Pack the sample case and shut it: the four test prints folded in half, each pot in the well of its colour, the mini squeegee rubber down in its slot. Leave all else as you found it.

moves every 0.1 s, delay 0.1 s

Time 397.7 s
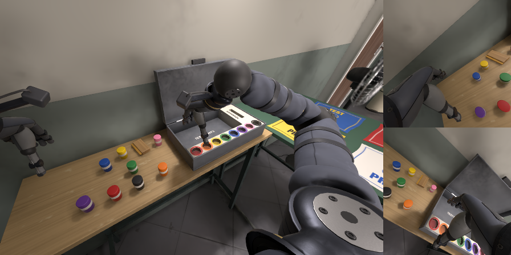C538 R504572341500600500446500584096t515488623i521606624m504606625r487607622l472604602e590559334 L409567311500600500554500416096t515512623i521394624m504394625r487393622l472396602e374546231 E467538

hold
E491499
E467498
E434496
E401495
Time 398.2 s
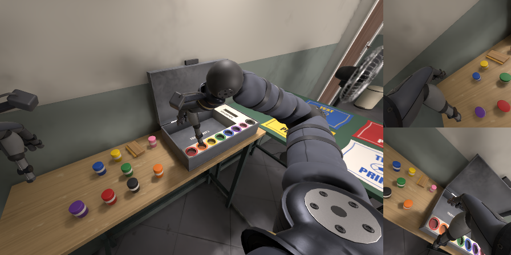C537 R492572341500600500437500577096t515488623i521606624m504606625r487607622l472604602e577559344 L401567300500600500563500422096t515512623i521394624m504394625r487393622l472396602e375546216 E461538

E377493
E367493
E371493
E390494
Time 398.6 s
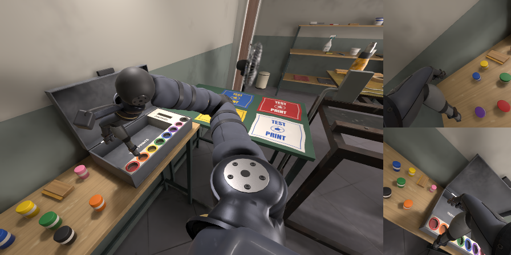C536 R442573324500600500408500540096t515488623i521606624m504606625r487607622l472604602e517560365 L380568246500600500591500459096t515512623i521394624m504394625r487393622l472396602e395547160 E434536

E422496
hold
hold
hold
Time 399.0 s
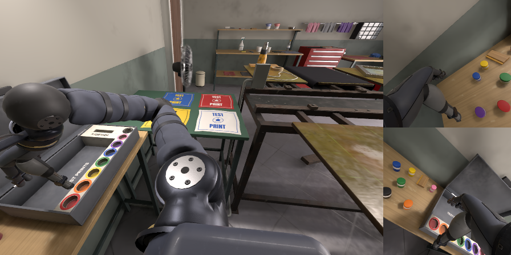C535 R415573300500600500400500508096t515488623i521606624m504606625r487607622l472604602e472560363 L381568206500600500600500491096t515512623i521394624m504394625r487393622l472396602e423547129 E415535

hold
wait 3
R500498500 L500498500
R500493500e500493500 L500493500e500493500
R500485500e500485500 L500485500e500485500
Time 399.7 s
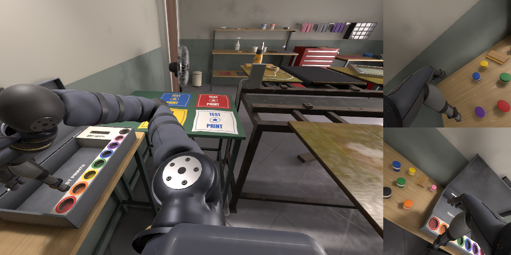C535 R414573299500600500400500507096t515488623i521606624m504606625r487607622l472604602e471559362 L381568204500600500600500492096t515512623i521394624m504394625r487393622l472396602e424546128 E414535

R500478500e499480500 L501478500e500479500
R501475500e498479499 L501475500e500478501
R501479499e498481499 L500479500e500481501
R500485499e499485500 L500484500e500485500
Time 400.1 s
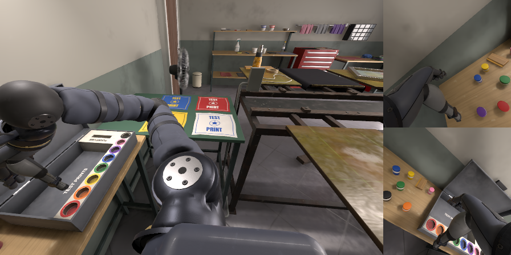C535 R414571299500600500400500507096t515488623i521606624m504606625r487607622l472604602e470558362 L381566204500600500600500492096t515512623i521394624m504394625r487393622l472396602e424545129 E414535

R499486500e500486500 L500486500e500486500
R500486500e501486500 L500487500e500486500
R501484500e501484500 L500485500e500485500
R501484500e500484500 L500483500e500484500
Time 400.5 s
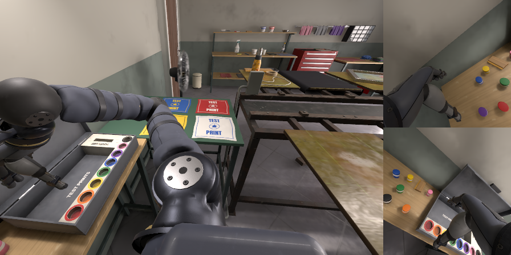C535 R414571299500600500400500507096t515488623i521606624m504606625r487607622l472604602e470559362 L381566204500600500600500492096t515512623i521394624m504394625r487393622l472396602e424546129 E414535

R500485500e500485500 L500485500e500485500
R500486500e500486500 L500486500e500485499
R500486500e501483500 L500486500e500484499
R500489500e503484501 L500488500e500485499
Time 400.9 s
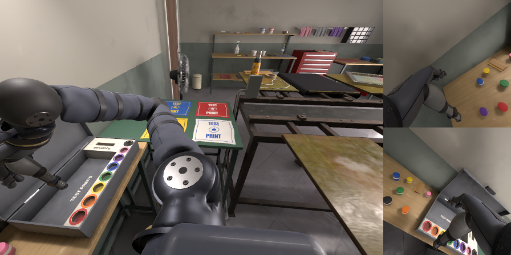C535 R414571299500600500400500507096t515488623i521606624m504606625r487607622l472604602e470559362 L381566204500600500600500492096t515512623i521394624m504394625r487393622l472396602e424546129 E414535

hold
R500499500
hold
hold
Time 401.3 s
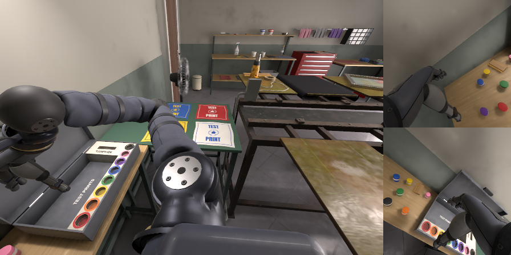C535 R414574299500600500400500507096t515488623i521606624m504606625r487607622l472604602e471560363 L381568204500600500600500492096t515512623i521394624m504394625r487393622l472396602e424548128 E414535

hold
E503500
E518503
E543508
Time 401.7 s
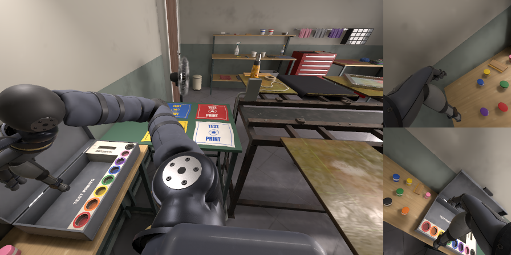C535 R415573299500600500400500508096t515488623i521606624m504606625r487607622l472604602e472560363 L381568205500600500600500492096t515512623i521394624m504394625r487393622l472396602e423547129 E414535

E575515
E605521
E631526
E649529
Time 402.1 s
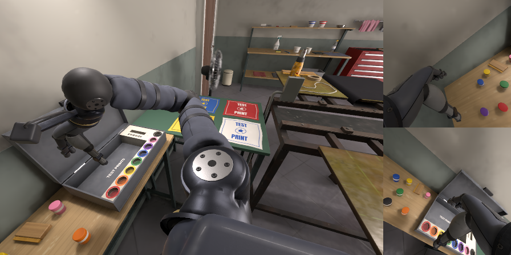C538 R435572320500600500406500533096t515488623i521606624m504606625r487607622l472604602e507559366 L379567237500600500594500466096t515512623i521394624m504394625r487393622l472396602e400546153 E429538

E659531
E659532
E650530
L500500499 E632526
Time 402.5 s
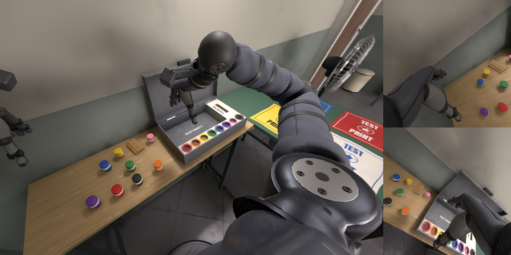C546 R514569342500600500453500588096t515488623i521606624m504606625r487607622l472604602e598556328 L416564320500600500547500412096t515512623i521394624m504394625r487393622l472396602e375543243 E472546

E607521
E576515
hold
hold
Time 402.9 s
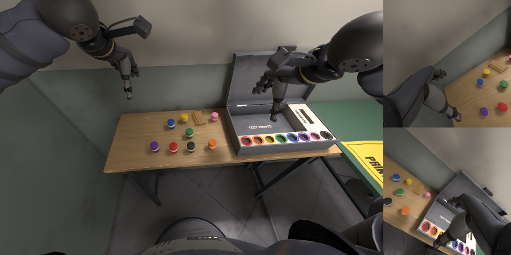C551 R561568327500600500496500600096t515488623i521606624m504606625r487607622l472604602e631555278 L464562350500600500504500400096t515512623i521394624m504394625r487393622l472396602e393542298 E498552

hold
hold
hold
hold
hold
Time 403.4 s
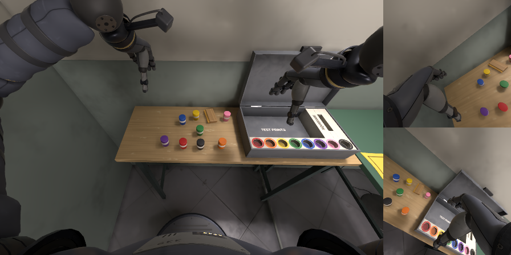C552 R565568325500600500500500600096t515488623i521606624m504606625r487607622l472604602e632554273 L468562351500600500500500400096t515512623i521394624m504394625r487393622l472396602e395542303 E500552

B500500499
B500500495
B500500489
B500500481
B500500474
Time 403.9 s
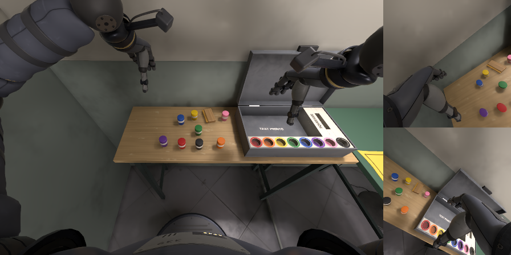C552 R565568325500600500500500600096t515488623i521606624m504606625r487607622l472604602e632554274 L468562351500600500500500400096t515512623i521394624m504394625r487393622l472396602e395542302 E500552

L502499500 B500500467
R501500499 B500500461
L501500500 B500500455
B500500449
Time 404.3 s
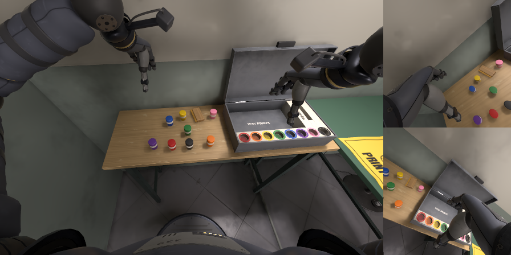C552 R565568325500600500500500600096t515488623i521606624m504606625r487607622l472604602e632554275 L469562351500600500500500400096t515512623i521394624m504394625r487393622l472396602e394542301 E500552

B500500443
B500500438
B500500434
R501500499 B500500430
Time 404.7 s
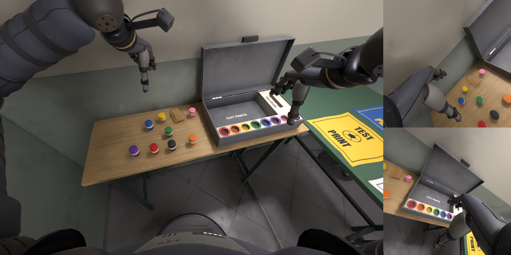C552 R565568325500600500500500600096t515488623i521606624m504606625r487607622l472604602e631554276 L469562351500600500500500400096t515512623i521394624m504394625r487393622l472396602e394542300 E500552

L501499500 B500500426
B500500422
B500500419
B500500418
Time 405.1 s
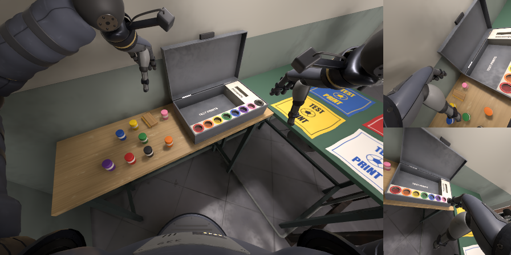C552 R565568325500600500500500600096t515488623i521606624m504606625r487607622l472604602e631554276 L469562352500600500500500400096t515512623i521394624m504394625r487393622l472396602e393542300 E500552

L500500499 B500500416
L500500499 B500500415
B500500415
B500500416
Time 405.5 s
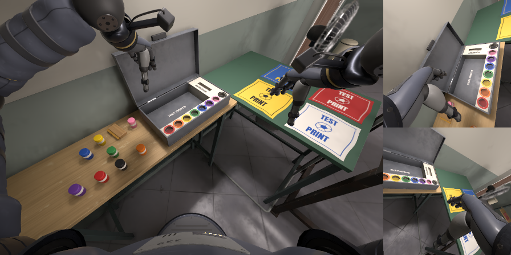C552 R565568325500600500500500600096t515488623i521606624m504606625r487607622l472604602e633554272 L469562351500600500500500400096t515512623i521394624m504394625r487393622l472396602e396542303 E500552

B500500416
B500500417
B500500420
B500500423
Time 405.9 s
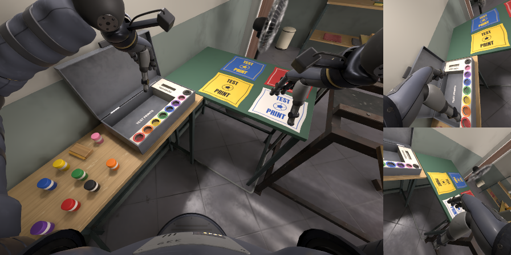C552 R565568325500600500500500600096t515488623i521606624m504606625r487607622l472604602e631554276 L469562351500600500500500400096t515512623i521394624m504394625r487393622l472396602e393542300 E500552

B500500426
B500500430
B500500435
B500500440
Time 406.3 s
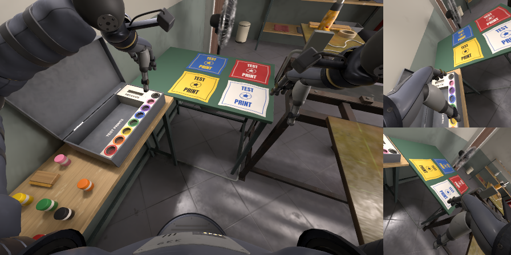C552 R565568325500600500500500600096t515488623i521606624m504606625r487607622l472604602e631554275 L469562351500600500500500400096t515512623i521394624m504394625r487393622l472396602e394542301 E500552

B500500444
B500500450
L499500499 B500500456
B500500463
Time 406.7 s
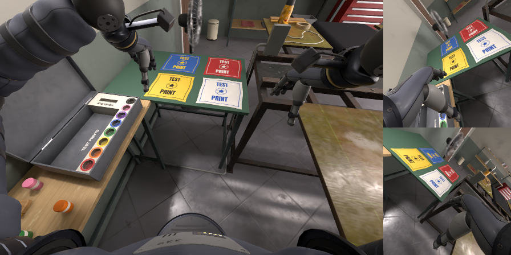C552 R565568325500600500500500600096t515488623i521606624m504606625r487607622l472604602e633554272 L469562351500600500500500400096t515512623i521394624m504394625r487393622l472396602e396542303 E500552

R499499501 L498500500 B500500469
B500500476
R499500500 B500500483
R499500500 L499500500 B500500490
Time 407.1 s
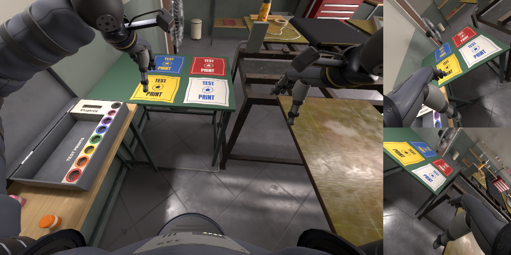C552 R565568325500600500500500600096t515488623i521606624m504606625r487607622l472604602e632554273 L468562351500600500500500400096t515512623i521394624m504394625r487393622l472396602e396542303 E500552

R499500500 B501500496
B507500500
L499500500 B516500501
B526500500
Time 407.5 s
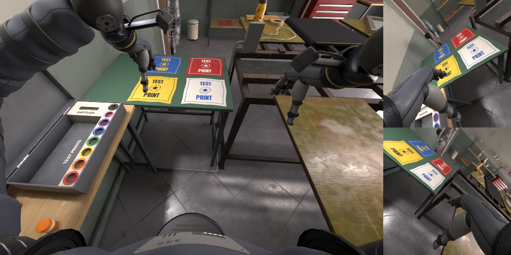C552 R565567325500600500500500600096t515488623i521606624m504606625r487607622l472604602e633555274 L468562352500600501500501400096t515512623i521394624m504394625r487393622l472396602e396542304 E500552

B536500500
B545500500
B552500500
B558500499
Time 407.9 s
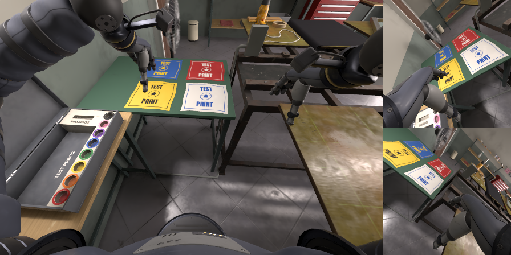C552 R565568325500600500500500600096t515488623i521606624m504606625r487607622l472604602e632554270 L468562351500600500500500400096t515512623i521394624m504394625r487393622l472396602e395542300 E500552

B563500499
B567500499
B568500499
B568500499
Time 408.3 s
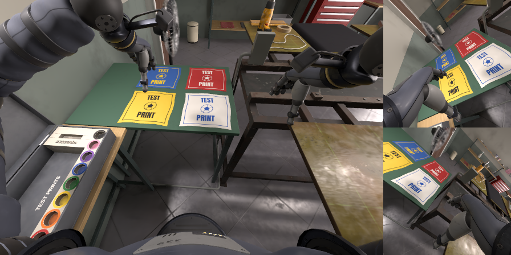C552 R565568325500600500500500600096t515488623i521606624m504606625r487607622l472604602e632554269 L468562351500600500500500400096t515512623i521394624m504394625r487393622l472396602e395542299 E500552

B567500499
B564500499
B559500500
B553500500
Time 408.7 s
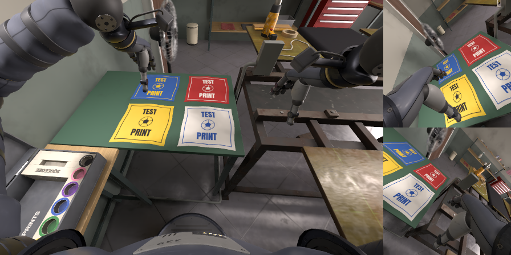C552 R565568325500600500500500600096t515488623i521606624m504606625r487607622l472604602e632554269 L468562351500600500500500400096t515512623i521394624m504394625r487393622l472396602e395542299 E500552

B546500500
B538500499
B529500499
B519500500
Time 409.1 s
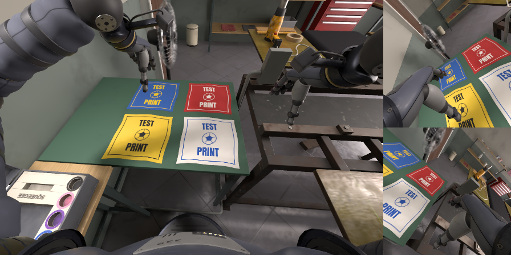C552 R565568325500600500500500600096t515488623i521606624m504606625r487607622l472604602e633554272 L468562351500600500500500400096t515512623i521394624m504394625r487393622l472396602e395542302 E500552

B509500500
hold
hold
hold
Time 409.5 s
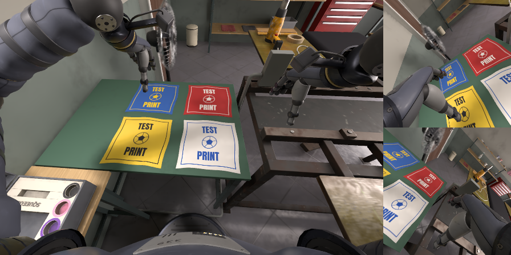C552 R565568325500600500500500600096t515488623i521606624m504606625r487607622l472604602e632554273 L468562351500600500500500400096t515512623i521394624m504394625r487393622l472396602e395542303 E500552

hold
hold
hold
hold
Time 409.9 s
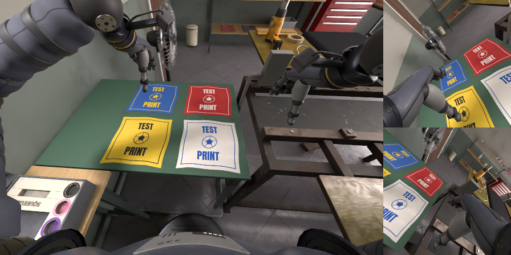C552 R565568325500600500500500600096t515488623i521606624m504606625r487607622l472604602e632554273 L468562351500600500500500400096t515512623i521394624m504394625r487393622l472396602e395542303 E500552

R497503501500499500500t500502501i500498501m500498500r500498500l500498501 L504503497500502500500t500498501i500502501m500502500r500503500l500502501
R494507503500498500500t500510501i500490501m500489500r500489500l500492504 L509508496500503500500t500490501i500510501m500511500r500511500l500508504
R490511506500497500500t500511501i500489501m500488500r500488500l500492504 L515514495500505500500t500489501i500511501m500512500r500512500l500508504
R487514508500497500500t500513500i500488500m500488500r500488500 L520518493500507500500t500486500i500512500m500512500r500512500
